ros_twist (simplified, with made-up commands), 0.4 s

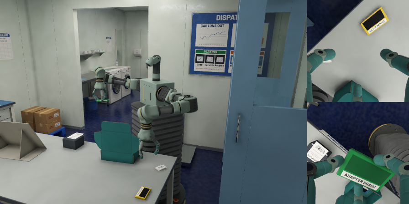R 421 -240 1136, 0 0 -100, -82 57 0, 61, tips 0 -36 146, 34 20 146, -34 21 146. L 410 550 1005, -1 -1 -100, 85 53 -2, 89, tips 0 53 146, 45 -27 147, -46 -27 147. Base. Camera 968 1580 1619, -49 -83 -26, -87 50 1

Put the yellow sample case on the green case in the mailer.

right_twist: {linear: {x: 0.000, y: 0.000, z: 0.000}, angular: {x: 0.00, y: 0.00, z: 0.00}}
right_gripper: {position: 0.046}
right_thumb: {thumb_x: 0.000, thumb_y: 0.000, thumb_z: 0.000}
right_index: {index_x: -0.003, index_y: -0.002, index_z: -0.003}
right_middle: {middle_x: 0.002, middle_y: -0.002, middle_z: -0.004}
left_twist: {linear: {x: 0.097, y: 0.118, z: -0.167}, angular: {x: -0.01, y: 0.01, z: 0.18}}
left_gripper: {position: 0.090}
left_thumb: {thumb_x: 0.000, thumb_y: 0.000, thumb_z: 0.000}
left_index: {index_x: 0.000, index_y: 0.000, index_z: 0.000}
left_middle: {middle_x: 0.000, middle_y: 0.000, middle_z: 0.000}
cmd_vel: {linear: {x: 0.000, y: 0.000}, angular: {z: 0.000}}
